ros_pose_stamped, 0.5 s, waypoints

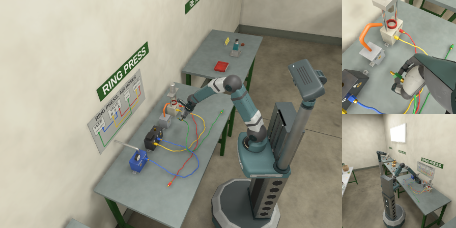R 522 -283 149, 53 36 -77, -27 -79 -56, 3, tips 18 34 107, 18 60 108, 7 46 62. Base. Camera 453 1008 1473, 7 -71 -70, -100 -4 -7
pose: {position: {x: 0.5217, y: -0.2832, z: 0.1494}, orientation: {x: -0.916, y: 0.209, z: -0.235, w: 0.249}}
gripper: {position: 0.0032}
thumb: {thumb_x: 0.0179, thumb_y: 0.0344, thumb_z: 0.1072}
index: {index_x: 0.0181, index_y: 0.0596, index_z: 0.1079}
middle: {middle_x: 0.0065, middle_y: 0.0458, middle_z: 0.0620}
base: {forward: 0.0000, left: 0.0000, turn_left: 0.000}

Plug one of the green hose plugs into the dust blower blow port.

pose: {position: {x: 0.5555, y: -0.3318, z: 0.0540}, orientation: {x: -0.907, y: 0.238, z: -0.242, w: 0.248}}
gripper: {position: 0.0000}
thumb: {thumb_x: 0.0219, thumb_y: 0.0613, thumb_z: 0.0871}
index: {index_x: 0.0241, index_y: 0.0345, index_z: 0.0889}
middle: {middle_x: 0.0065, middle_y: 0.0455, middle_z: 0.0616}
base: {forward: -0.0006, left: 0.0000, turn_left: 0.000}
